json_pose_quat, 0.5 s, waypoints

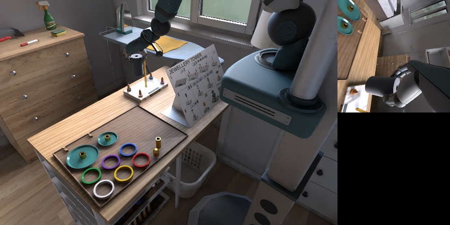R 639 99 1110, 42 -38 -83, 67 74 0, 43, tips 15 18 124, 23 75 125, 6 77 125. Base. Camera -139 668 1534, 56 -56 -61, -71 -71 0
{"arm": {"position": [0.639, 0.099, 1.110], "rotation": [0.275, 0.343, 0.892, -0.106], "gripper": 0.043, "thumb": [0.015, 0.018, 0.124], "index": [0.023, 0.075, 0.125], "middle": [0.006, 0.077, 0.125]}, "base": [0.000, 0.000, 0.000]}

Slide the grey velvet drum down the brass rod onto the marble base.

{"arm": {"position": [0.730, 0.015, 1.137], "rotation": [0.267, 0.409, 0.863, -0.125], "gripper": 0.029, "thumb": [0.016, 0.040, 0.119], "index": [0.022, 0.066, 0.124], "middle": [0.006, 0.067, 0.122]}, "base": [0.000, 0.000, -0.001]}
